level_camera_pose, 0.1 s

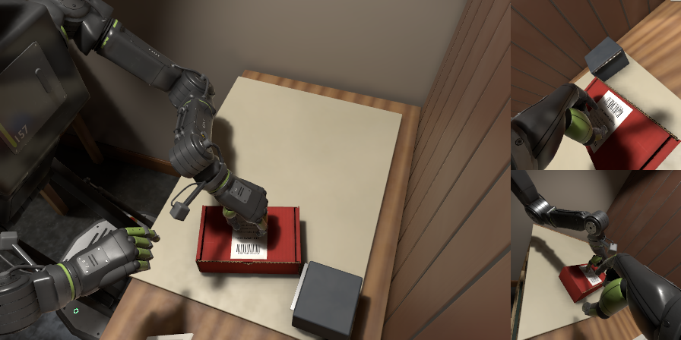R -234 693 317, 26 90 35, 75 -42 51, 40, tips 15 9 124, 15 84 126, 7 44 74, -10 40 66, -21 39 60. L -43 797 415, 0 100 0, -94 0 34, 21, tips 15 -22 124, 15 -73 126, 7 -43 74, -10 -40 66, -22 -39 60. Base. Camera 895, -3 81 58, 100 3 0
R442673329526590535575458551040t500500500i500500500m500500500r500500500l500500500 L489699354500600500406500534021t500500500i500500500m500500500r500500500l500500500 B500500500

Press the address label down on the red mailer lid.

Li500501499
